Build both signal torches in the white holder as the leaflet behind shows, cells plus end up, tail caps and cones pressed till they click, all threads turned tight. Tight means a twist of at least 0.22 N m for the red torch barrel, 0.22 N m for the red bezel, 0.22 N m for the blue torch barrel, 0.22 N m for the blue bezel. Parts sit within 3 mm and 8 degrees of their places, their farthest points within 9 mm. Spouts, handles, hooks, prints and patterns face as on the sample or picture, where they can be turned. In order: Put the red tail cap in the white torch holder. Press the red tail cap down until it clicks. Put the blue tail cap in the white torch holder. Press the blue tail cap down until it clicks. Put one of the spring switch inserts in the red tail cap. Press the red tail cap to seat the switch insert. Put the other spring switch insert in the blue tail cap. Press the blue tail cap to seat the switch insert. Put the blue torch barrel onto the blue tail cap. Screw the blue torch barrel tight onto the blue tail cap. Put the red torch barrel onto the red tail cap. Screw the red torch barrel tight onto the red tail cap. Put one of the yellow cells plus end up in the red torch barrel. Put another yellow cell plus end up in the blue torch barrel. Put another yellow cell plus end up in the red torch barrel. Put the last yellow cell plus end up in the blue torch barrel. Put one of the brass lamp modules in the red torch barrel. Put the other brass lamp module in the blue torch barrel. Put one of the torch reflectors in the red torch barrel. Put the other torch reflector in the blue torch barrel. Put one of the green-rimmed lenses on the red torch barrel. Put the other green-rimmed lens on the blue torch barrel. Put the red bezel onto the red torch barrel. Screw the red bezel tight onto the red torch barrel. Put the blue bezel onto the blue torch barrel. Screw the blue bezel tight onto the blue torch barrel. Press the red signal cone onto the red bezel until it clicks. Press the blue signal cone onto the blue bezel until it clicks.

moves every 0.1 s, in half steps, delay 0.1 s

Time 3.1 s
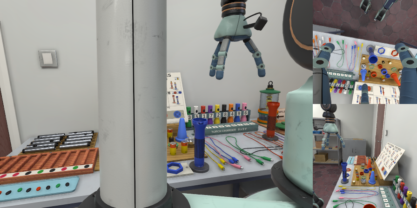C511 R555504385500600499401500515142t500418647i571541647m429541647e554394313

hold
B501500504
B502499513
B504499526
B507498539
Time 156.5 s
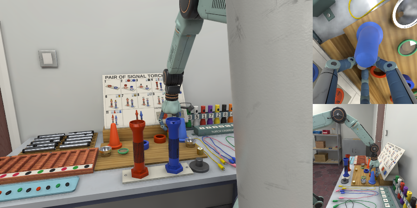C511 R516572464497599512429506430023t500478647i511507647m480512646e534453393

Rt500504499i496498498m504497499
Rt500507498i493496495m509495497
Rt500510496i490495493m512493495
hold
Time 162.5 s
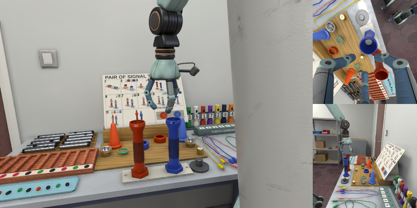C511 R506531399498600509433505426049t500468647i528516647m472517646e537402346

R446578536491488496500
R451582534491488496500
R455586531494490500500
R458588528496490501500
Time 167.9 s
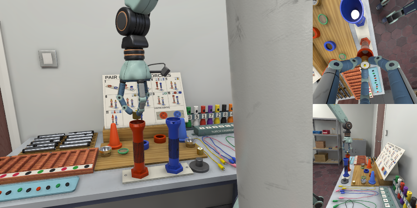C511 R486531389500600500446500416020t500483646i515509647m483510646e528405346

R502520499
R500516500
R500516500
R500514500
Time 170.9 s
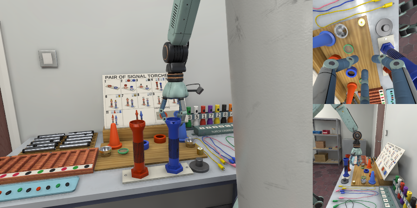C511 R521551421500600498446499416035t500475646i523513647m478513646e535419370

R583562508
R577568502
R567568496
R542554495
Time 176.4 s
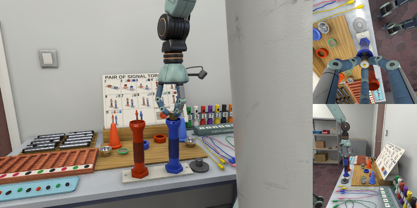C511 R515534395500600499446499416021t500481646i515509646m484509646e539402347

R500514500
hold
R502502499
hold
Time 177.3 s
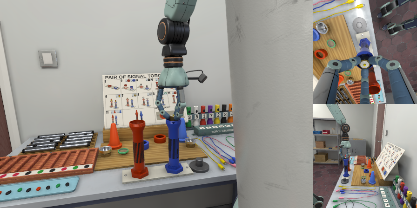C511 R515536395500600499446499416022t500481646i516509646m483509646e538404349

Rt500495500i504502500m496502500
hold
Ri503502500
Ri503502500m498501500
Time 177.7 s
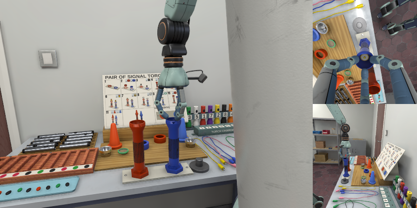C511 R515536395500600499446499416030t500476646i519511646m480511646e538404349

Rt500499500
Rm499501500
hold
hold
R497484503t500487500i511506500m489506500
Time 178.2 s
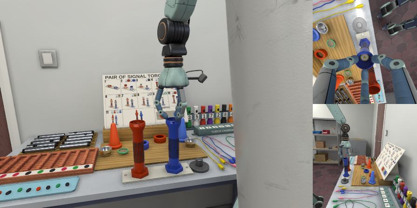C511 R515536395500600499446499416034t500475646i522513646m478512646e538404349

R490470509
R468478527500504500500
R446494546500508500500t500496500
R429514557500512500500m498501500
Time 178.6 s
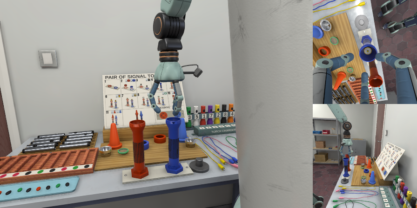C511 R510532399500600499444499417058t500463646i532518646m468518646e538403348

R418530558500514500500
R415542552500516500500
R414548549501518502500
R415550544502518501500
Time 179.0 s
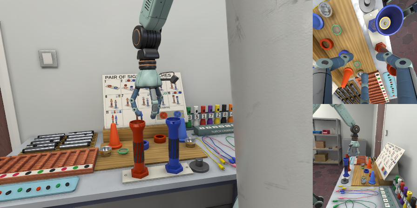C511 R492539411501600499435499424059t500462646i533519646m467518646e527413359

R416552540502518499500
R414556534502518501500
R415558530501518502500
R416558525501518502500
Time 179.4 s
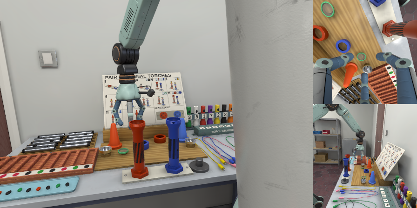C511 R473551419501600499425500434059t500462646i533519646m467518646e515428368

R414562519502518501500
R417562515502514501500
R426558510501510502500
R445550505501508502500
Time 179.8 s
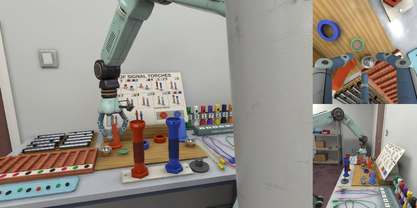C511 R455564423501600499418500443059t500462646i533519646m467518646e503446373

R469536502
R485520500
hold
hold
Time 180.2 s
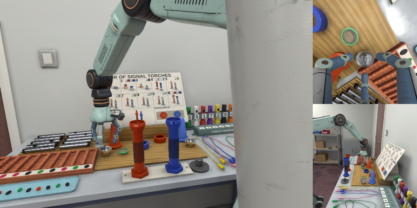C511 R449571424501600499416500445059t500462646i533519646m467518646e498457374

hold
R501514502
R498526501
R498526501
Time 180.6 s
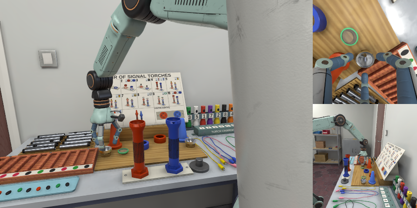C511 R449573424500600499416500445059t500462646i533519646m467518646e498458374

R500520500
R502512499
hold
R500500500
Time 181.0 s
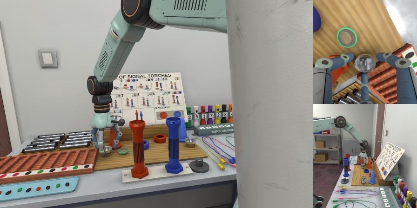C511 R449576424500600500416500445059t500462646i533519646m467518646e497461375

hold
Rt500504500i496498500m504498500
hold
Rt500504500m504498500
Rt500504500i496498500m504498500
Rt500504500i496498500m504498500
Rt500504500i496498500m504498500
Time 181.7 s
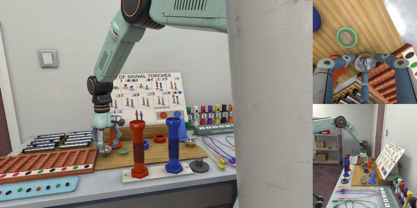C511 R449576424500600500416500445050t500467646i529517646m471516646e497461375

Rt500504500i501500500m504498500
Rt500501499i498499499m502499499
Rt500504499i493496498m507496498
Rt500504498i491495497m507496497
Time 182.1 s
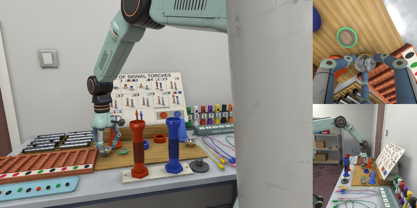C511 R449576424500600500416500445046t500470647i528516647m473515647e497461375

R500498500t500505499
R500488500i493496498
R500474500m506497498
R506454498i494496498
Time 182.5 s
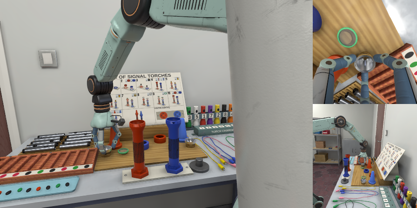C511 R449575424500600500416500445044t500469646i526515646m474515646e497460375

R515436496
R531422492
R543416484
R554420477
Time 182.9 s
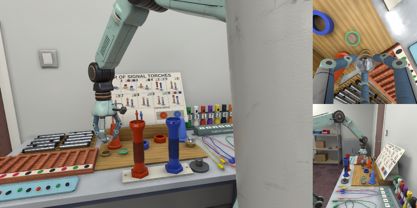C511 R452562423500600500416500445044t500469646i527515646m474515646e501448373

R559424471
R561428465
R561432458
R561440452
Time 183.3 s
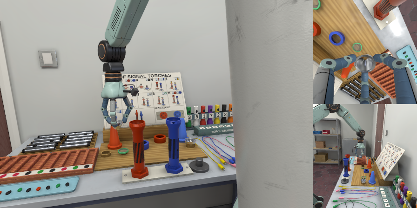C511 R465545417500600500416500445044t500469646i527515646m474515646e511429366

R560444446
R557446437
R554454431
R547468429m505496498
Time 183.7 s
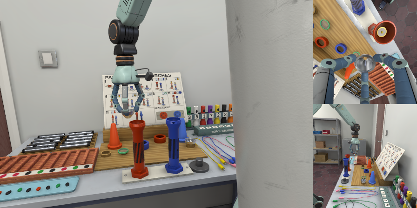C511 R478532405500600500416500445044t500469646i527515646m474515646e522413355

R538482434
R524500452
R511514472
R503514487
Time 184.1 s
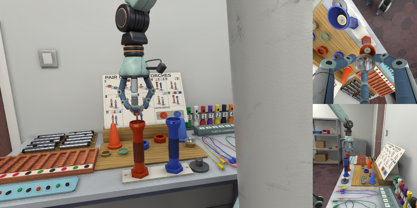C511 R486528391500600500416500445044t500469646i527515646m474514646e529405346

hold
R500500500
hold
hold
R498508501
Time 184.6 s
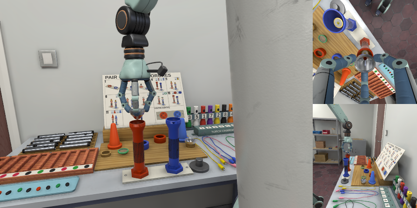C511 R487530389500600500416500445044t500469647i526515646m474514646e528405346

R498516501
R498522501
R500524500
R500522500
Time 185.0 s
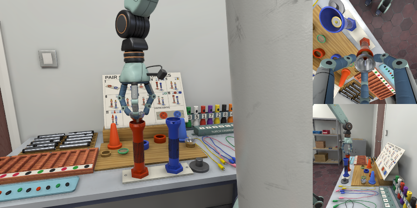C511 R486533389500600500416500445044t500469647i526515646m474514646e527406347

R500518500
R500510500
hold
hold
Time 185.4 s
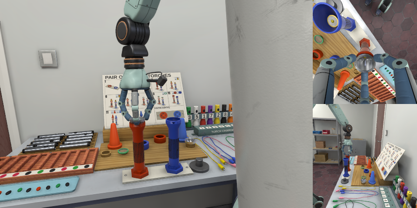C511 R486537389500600500416500445044t500469647i526515646m474514646e525408349

hold
Rt500503499i497498499m503499499
Rt500499500i499500500m501500500
Rt500498500i502501500m498501500
Rt500496500i504502500m496502500
Rt500496500i504502500m496502500
